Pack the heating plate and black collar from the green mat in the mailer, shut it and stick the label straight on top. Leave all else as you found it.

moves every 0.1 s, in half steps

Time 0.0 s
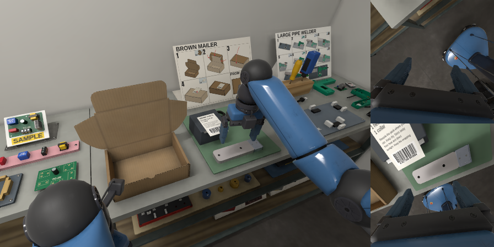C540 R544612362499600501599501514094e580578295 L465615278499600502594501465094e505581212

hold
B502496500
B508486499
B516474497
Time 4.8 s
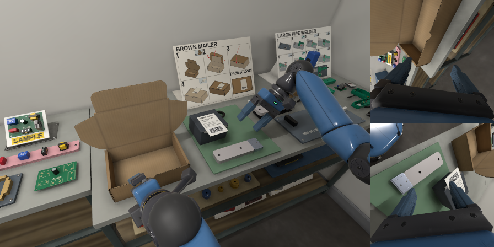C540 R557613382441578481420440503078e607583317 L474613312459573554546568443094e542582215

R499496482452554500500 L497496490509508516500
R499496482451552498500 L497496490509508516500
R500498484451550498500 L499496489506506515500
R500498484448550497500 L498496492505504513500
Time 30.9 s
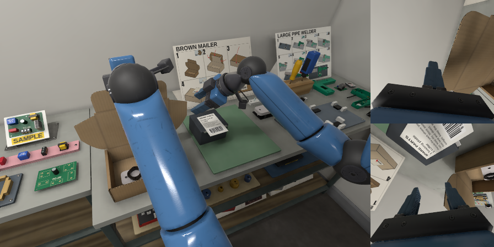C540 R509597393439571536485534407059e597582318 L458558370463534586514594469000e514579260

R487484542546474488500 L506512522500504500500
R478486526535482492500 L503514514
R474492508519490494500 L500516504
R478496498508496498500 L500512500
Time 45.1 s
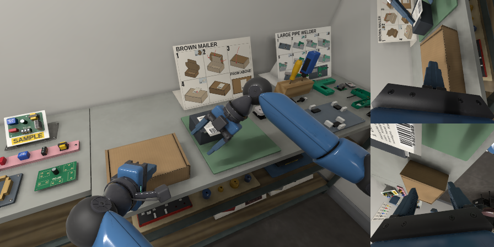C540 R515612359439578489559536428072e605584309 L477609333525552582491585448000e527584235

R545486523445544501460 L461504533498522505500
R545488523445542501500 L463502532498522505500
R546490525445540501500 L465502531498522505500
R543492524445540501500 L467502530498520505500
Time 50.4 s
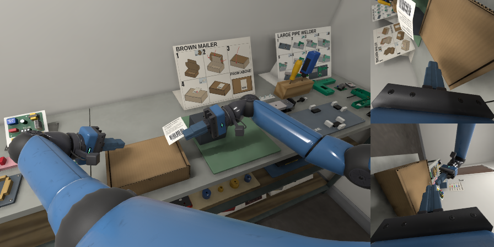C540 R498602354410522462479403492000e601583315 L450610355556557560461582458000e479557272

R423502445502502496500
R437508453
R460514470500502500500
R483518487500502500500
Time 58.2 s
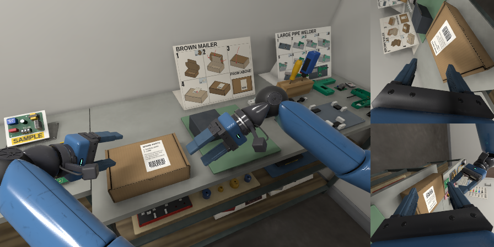C540 R508597332423556470448417480070e614584301 L453598338544556570470583453070e495574255

done
